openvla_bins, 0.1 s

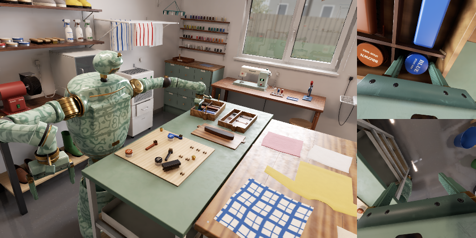R -435 240 798, -6 91 42, -71 26 -66, 110. L 164 -66 1900, -6 91 42, -43 35 -83, 65. Base. Camera 757, 7 -90 -42

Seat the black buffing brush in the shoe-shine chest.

128 128 128 128 128 128 255 129 123 126 128 128 128 151 128 128 128
